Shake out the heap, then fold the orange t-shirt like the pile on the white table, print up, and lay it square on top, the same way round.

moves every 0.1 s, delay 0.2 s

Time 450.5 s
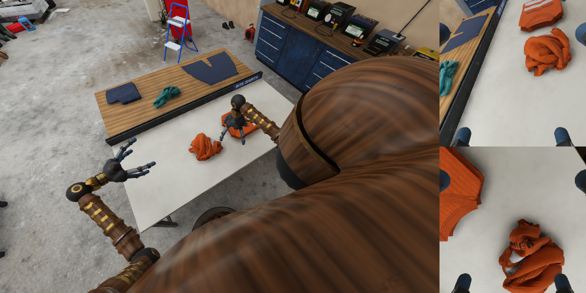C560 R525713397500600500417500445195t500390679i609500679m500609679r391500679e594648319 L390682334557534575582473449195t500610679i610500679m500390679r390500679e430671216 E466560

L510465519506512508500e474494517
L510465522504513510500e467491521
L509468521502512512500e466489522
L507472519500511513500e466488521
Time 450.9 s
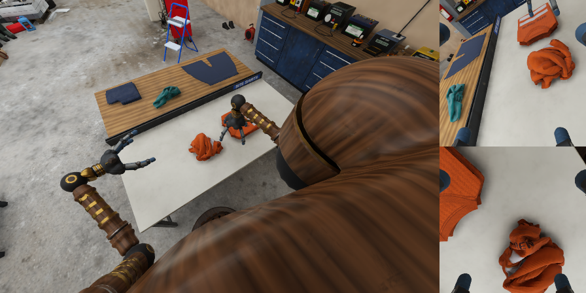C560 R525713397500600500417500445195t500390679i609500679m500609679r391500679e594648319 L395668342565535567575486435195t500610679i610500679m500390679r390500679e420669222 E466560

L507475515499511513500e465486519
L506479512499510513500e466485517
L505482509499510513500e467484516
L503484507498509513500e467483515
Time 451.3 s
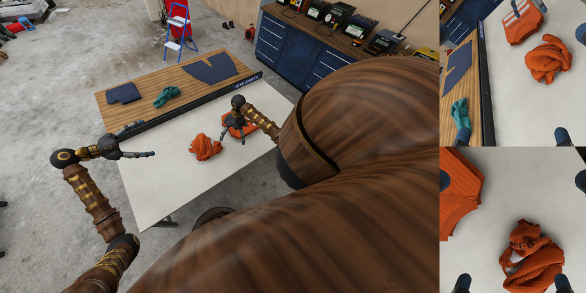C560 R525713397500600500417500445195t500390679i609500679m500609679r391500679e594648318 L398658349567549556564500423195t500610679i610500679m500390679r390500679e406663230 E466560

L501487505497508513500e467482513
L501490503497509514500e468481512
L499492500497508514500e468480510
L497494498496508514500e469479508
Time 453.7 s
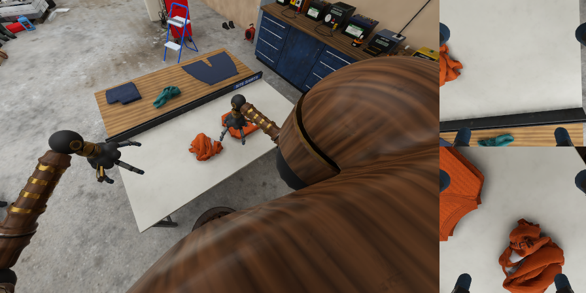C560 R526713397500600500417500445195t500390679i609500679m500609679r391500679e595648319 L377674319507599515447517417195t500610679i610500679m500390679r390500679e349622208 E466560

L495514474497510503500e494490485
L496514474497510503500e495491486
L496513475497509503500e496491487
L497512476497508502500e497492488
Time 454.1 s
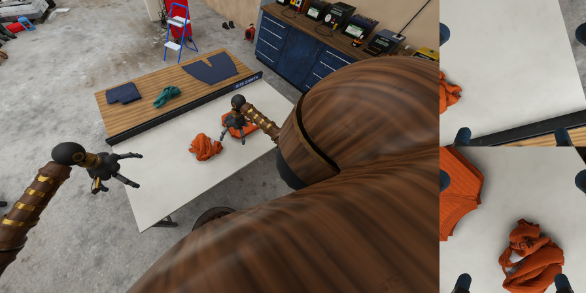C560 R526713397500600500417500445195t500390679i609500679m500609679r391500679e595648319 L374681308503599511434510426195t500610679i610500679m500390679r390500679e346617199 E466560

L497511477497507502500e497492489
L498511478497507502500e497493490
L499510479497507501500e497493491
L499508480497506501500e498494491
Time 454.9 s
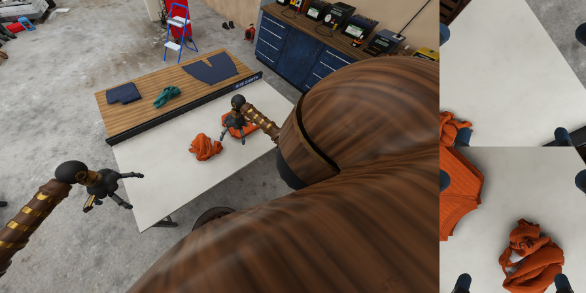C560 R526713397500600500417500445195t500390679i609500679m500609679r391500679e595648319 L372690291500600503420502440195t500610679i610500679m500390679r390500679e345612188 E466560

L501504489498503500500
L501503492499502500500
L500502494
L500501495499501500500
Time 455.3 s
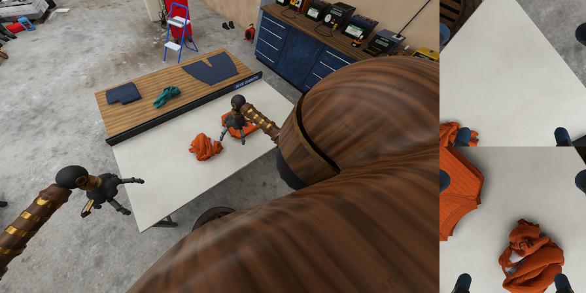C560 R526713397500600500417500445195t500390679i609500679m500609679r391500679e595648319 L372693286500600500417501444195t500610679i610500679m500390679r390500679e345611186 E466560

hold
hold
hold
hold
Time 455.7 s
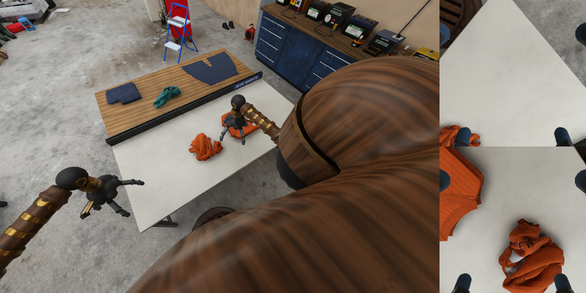C560 R526713397500600500417500445195t500390679i609500679m500609679r391500679e595648319 L372693285500600500417500445195t500610679i610500679m500390679r390500679e344610185 E466560

L501499498
hold
L501499498
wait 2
R497498497t500502500i499500500m500499500r501500500 Lt500498500i498500500m500502500r502500500
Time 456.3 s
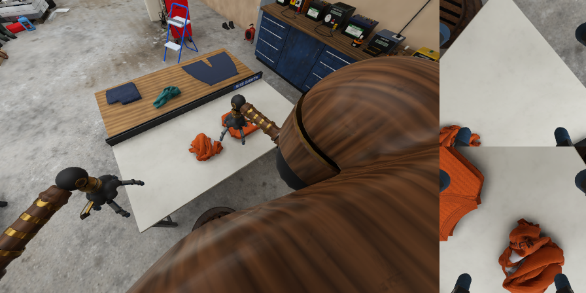C560 R526713397500600500417500445195t500390679i609500679m500609679r391500679e595648319 L372693285500600500417500445195t500610679i610500679m500390679r390500679e345610185 E466560

R493498495t500507500i493500500m500493500r507500500 Lt500493500i493500500m500507500r507500500
R491498495t500512500i488500500m500488500r512500500 Lt500488500i488500500m500512500r512500500
R491497495t500511500i489500500m500489500r511500500 Lt500489500i489500500m500511500r511500500
R491497495t500508500i489500500m500489500r511500500 Lt500492500i489500500m500511500r511500500
R492497495t500505500i489500500m500489500r511500500 Lt500495500i489500500m500511500r511500500
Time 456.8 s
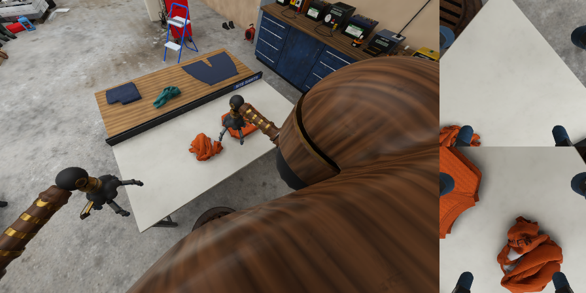C560 R522712396500600500417500445179t500401679i599500679m500599679r401500679e593649319 L372693285500600500417500445180t500600679i600500679m500400679r400500679e345610185 E466560

R492497495t500504500i489500500m500489500r511500500 Lt500495500i489500500m500511500r511500500
R491498495t500506500i489500500m500489500r511500500 Lt500494500i489500500m500511500r511500500
R491498495t500507500i489500500m500489500r511500500 Lt500493500i489500500m500511500r511500500
R492497495t500508500i489500500m500489500r511500500 Lt500492500i489500500m500511500r511500500
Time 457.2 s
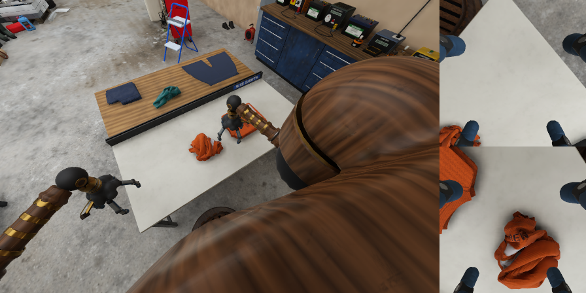C560 R519711394500600500417500445158t500408679i586500679m500586679r414500679e591650320 L372693285500600500417500445158t500591679i586500679m500414679r414500679e345610185 E466560

R492497495t500509500i489500500m500489500r511500500 Lt500491500i488500500m500512500r512500500
R492498495t500509500i489500500m500489500r511500500 Lt500491500i488500500m500512500r512500500
R492498495t500509500i488500500m500488500r512500500 Lt500491500i488500500m500512500r512500500
R492497495t500509500i488500500m500488500r512500500 Lt500491500i488500500m500512500r512500500
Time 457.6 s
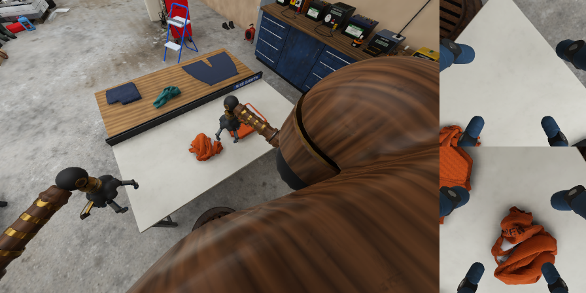C560 R514711392500600500417500445134t500419679i573500679m500573679r427500679e590650321 L372693285500600500417500445133t500581679i572500679m500428679r428500679e345610185 E466560

R492497495t500509500i488500500m500488500r512500500 Lt500491500i488500500m500512500r512500500
R492497496t500511500i487500500m500487500r513500500 Lt500489500i488500500m500512500r512500500
R492498496t500512500i487500500m500487500r513500500 Lt500488500i487500500m500513500r513500500
R491498495t500512500i487500500m500487500r513500500 Lt500488500i487500500m500513500r513500500
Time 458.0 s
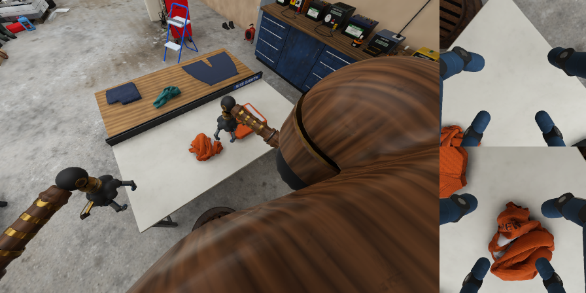C560 R511710390500600500417500445108t500431679i558500679m500558679r442500679e588651321 L372693285500600500417500445107t500569679i558500679m500442679r442500679e345610185 E466560

R491498495t500513500i494500500m500494500r506500500 Lt500487500i488500500m500512500r512500500
R492497495t500513499i494500499m500494499r506500499 Lt500487500i494500500m500506500r506500500
R493497495t500513499 Lt500487500i496500500m500504500r504500500
R492497495t500507498i486500496m500486496r514500496 Lt500497499i494500498m500506498r506500498
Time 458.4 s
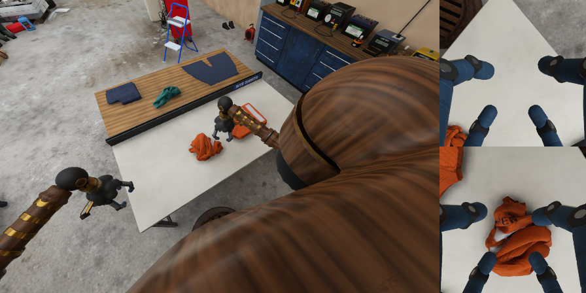C560 R506709389500600500417500445079t500447679i546500679m500545679r454500679e586651322 L372693285500600500417500445075t500552679i543500679m500457679r457500679e345610185 E466560

R492498495t500501500i499500500m500499500r501500500 Lt500489496i481500493m500519493r519500493
R493498495t500502500i498500500m500498500r502500500 Lt500495500i499500500m500501500r501500500
R496498497t500511497i488500496m500488496r512500496 Lt500492498i493500498m500507498r507500498
Rt500500501i503500501m500503501r497500501 Lt500501502i509500503m500491503r491500503
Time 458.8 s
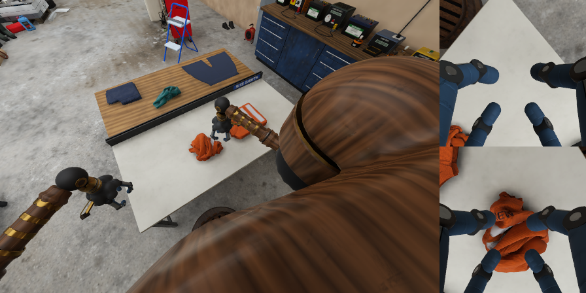C560 R503708387500600500417500445063t500456678i538500678m500538678r462500678e584652323 L372693285500600500417500445051t500540677i531500676m500469676r469500676e345610185 E466560

Rt500498502 Li507500502m500493502r493500502
hold
Rt500499500
hold
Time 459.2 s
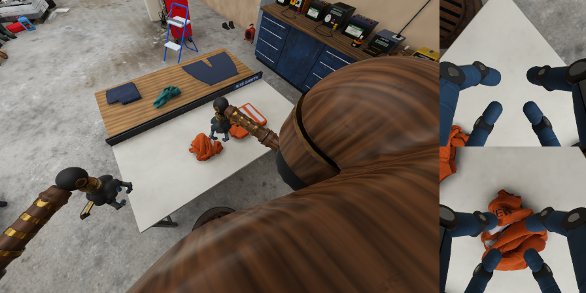C560 R502708387500600500417500445062t500458679i540500678m500540678r460500678e583652323 L372693285500600500417500445058t500539679i538500678m500462678r462500678e345610185 E466560

hold
R501499499
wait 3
R501503499e499504501 L501503499e499503502
R501510499e499511501 L501510499e499509502
R501517499e499517501 L501517499e499517502
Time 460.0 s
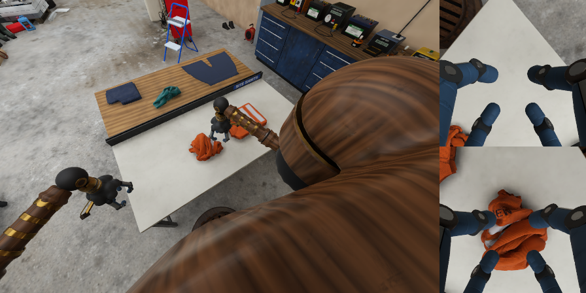C560 R502708387500600500417500445064t500458679i542500679m500542679r458500679e583652323 L372693285500600500417500445060t500540679i539500679m500461679r461500679e345611185 E466560

R501522499e499520501 L501522500e500521502
R501524499e499521500 L501524500e501522502
R501522499501500500500e499520501 L501521499e500521501
R501520499e499520501 L500520499e500521501
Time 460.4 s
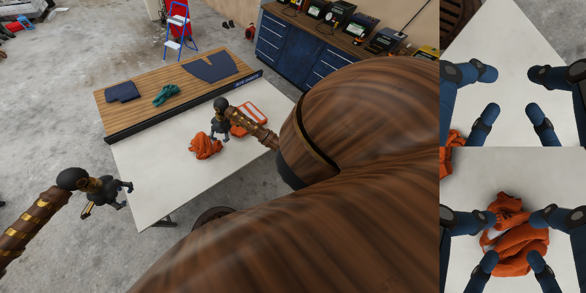C560 R502708387500600500417500445064t500458679i542500679m500542679r458500679e583652323 L372694285500600500417500445060t500540679i539500679m500461679r461500679e345610185 E466560

R501519499e499520502 L500519499e500520501
R501519499e498520502 L501519499e500520501
R501519499e498520502 L501519499e500520502
R501519499e499520502 L501519499e500520502
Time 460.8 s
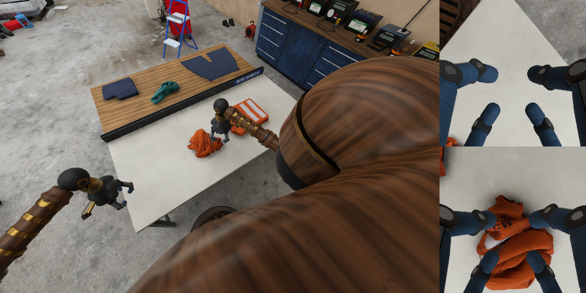C560 R502709387500600500417500445064t500458679i542500679m500542679r458500679e583653322 L372694285500600500417500445060t500540679i539500679m500461679r461500679e345612185 E466560

R501519499e499519503 L501518500e499520502
R501518499e499519503 L501517500e499520502
R501514499e499519503 L501514499e499518501
R501508500e498513504 L501508499e498512501
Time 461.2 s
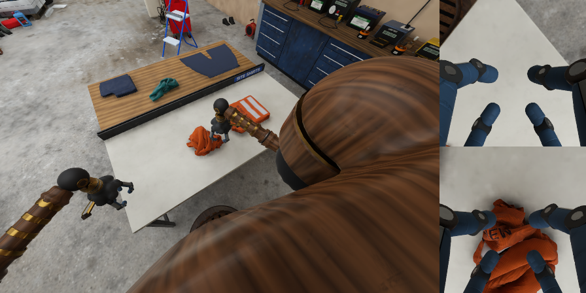C560 R502709387500600500417500445064t500458679i542500679m500542679r458500679e584652322 L372694285500600500417500445060t500540679i539500679m500461679r461500679e345611185 E466560

hold
hold
L501500499
hold
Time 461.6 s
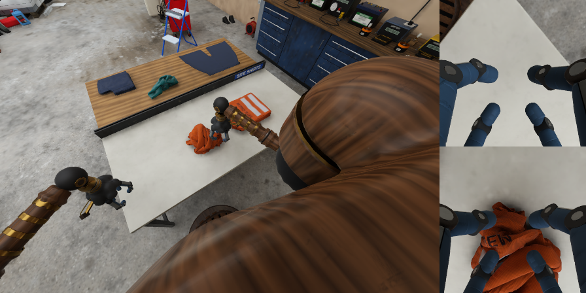C560 R502707387500600500417500445064t500458679i542500679m500542679r458500679e584652323 L372692285500600500417500445060t500540679i539500679m500461679r461500679e344610185 E466560

hold
R500514499
R501528498
R501531498
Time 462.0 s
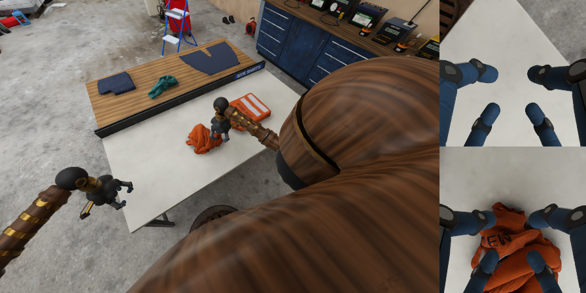C560 R502710387500600500417500445064t500458679i542500679m500542679r458500679e583652322 L372693285500600500417500445060t500540679i539500679m500461679r461500679e344610185 E466560

R501528499
R501524498
R501519499
R501515499
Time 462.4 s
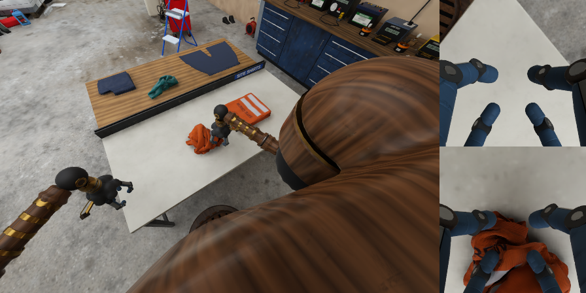C560 R502723386500600500417500445064t500458679i542500679m500542679r458500679e582654319 L372693285500600500417500445060t500540679i539500679m500461679r461500679e344610185 E466560

R501513499r499500500
R501511499
R500510499
R501508499m500501500
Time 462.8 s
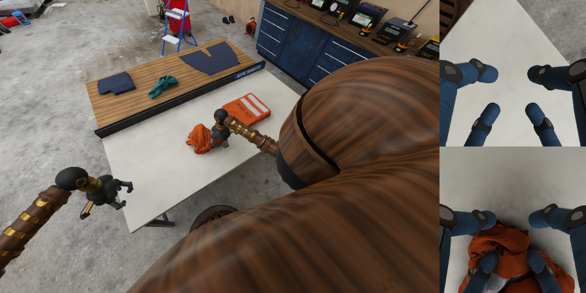C560 R502729386500600500417500445064t500458679i542500679m500542679r457500679e581655318 L372693285500600500417500445060t500540679i539500679m500461679r461500679e344610185 E466560

R501507499
R501505500
R501504500
R501503499r500500501
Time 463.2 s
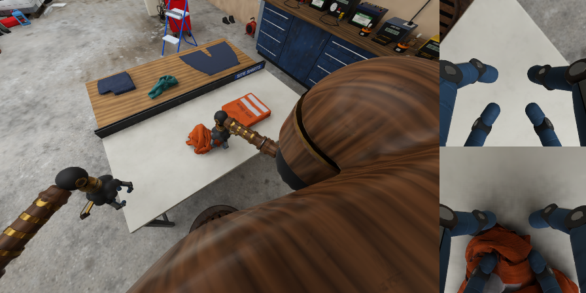C560 R502731387500600501417500445065t500458679i542500679m500542679r458500678e581656318 L372693285500600500417500445060t500540679i539500679m500461679r461500679e344610185 E466560

hold
hold
Rt500502500i497500500m500497500r501500501
Rt500504500i495500500m500495500r504500501
Rt500504500i495500500
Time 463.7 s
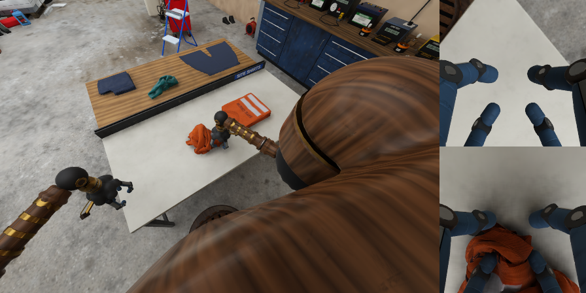C560 R502732387500600501417500445064t500458679i541500679m500542679r458500678e581656317 L372693285500600500417500445060t500540679i539500679m500461679r461500679e344610186 E466560

Rt500504500i495500500m500495500r504500500
Rt500504500i495500500m499495500r499500500
Rt500504500i495500500m499494500r499500500
Rt500504500i495500500m499494499
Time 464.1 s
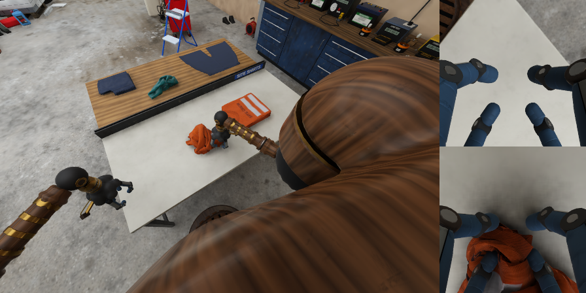C560 R502732387499600501417500445055t500463679i536500679m501538679r461500679e581656317 L372693285500600500417500445060t500540679i539500679m500461679r461500679e344610186 E466560

Rt500504500i495500500m500494499r499500501
Rt500504500i495500500m500494500
Rt500505500i495500500
Rt500505500i495500500m499494500r499500501
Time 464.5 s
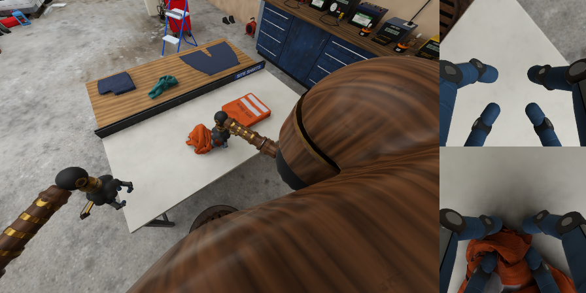C560 R502732387500600501417500445044t500468679i529500679m501532679r460500678e581656317 L372693285500600500417500445060t500540679i539500679m500461679r461500679e344610186 E466560

Rt500505500i494500500m499493499
Rt500505500i494500500m499493499
Rt500505500i494500500m500493499
Rt500506500i494500500m500493500
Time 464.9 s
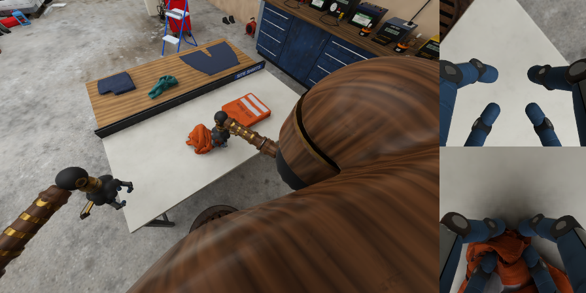C560 R502732387500600501417500445033t500474679i523500679m500526680r460500678e581656317 L372693285500600500417500445060t500540679i539500679m500461679r461500679e344610186 E466560

Rt500506499i494500499m500493499
Rt500506500i494500500m499493499
Rt500506500i494500500m499492499
Rt500506500i494500500m499493499
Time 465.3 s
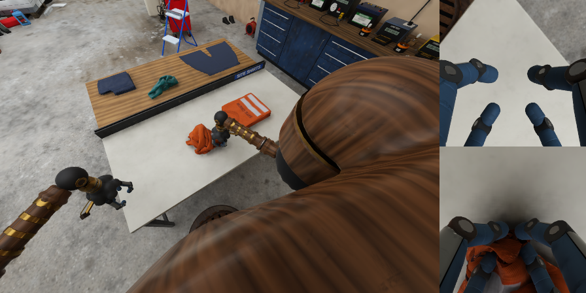C560 R502732387500600501417500445021t500480679i516500679m501521680r460500678e581656317 L372693285500600500417500445060t500540679i539500679m500461679r461500679e344610186 E466560

Rt500507499i493500499m499492498
Rt500507499i493500499m499497499
Rt500507499i492500501
Rt500507499i491501500m500497498
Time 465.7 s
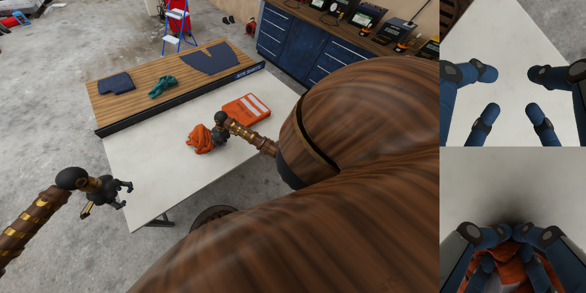C560 R502732387500600501417500445012t500486680i511499680m500518681r460500678e581656317 L372693285500600500417500445060t500540679i539500679m500461679r461500679e344610186 E466560

Rt500508498i491500498
Rt500510499
Rt500511498
Rt500517490i475499487m500478489r517500495
